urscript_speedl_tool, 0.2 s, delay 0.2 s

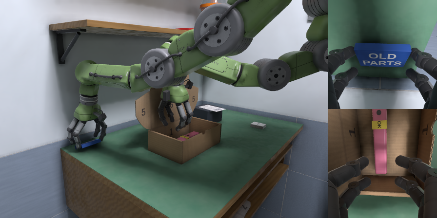R 42 255 772, 3 98 18, 74 10 -66, 38, tips 18 -27 146, 18 27 147, -18 27 146, -18 -27 146. L -282 332 799, -15 98 12, -63 0 -77, 78, tips 18 47 147, 18 -47 147, -18 -48 147, -18 47 147. Base. Camera 366, 0 26 97, 100 -1 0

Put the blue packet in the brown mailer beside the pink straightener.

speedl(in_tool([0.000, 0.000, 0.000, 0.00, 0.00, 0.00]), a=5) # right
rq_move(178) # right
set_thumb([0.000, 0.000, 0.000]) # right
set_index([0.000, 0.000, 0.000]) # right
set_middle([0.000, 0.000, 0.000]) # right
set_ring([0.000, 0.000, 0.000]) # right
speedl(in_tool([-0.002, 0.001, -0.023, 0.00, 0.00, 0.00]), a=5) # left
rq_move(133) # left
set_thumb([0.000, -0.018, 0.005]) # left
set_index([0.000, 0.025, 0.000]) # left
set_middle([0.000, 0.025, 0.000]) # left
set_ring([0.000, -0.025, 0.000]) # left
set_base([0.000, 0.000, 0.00])
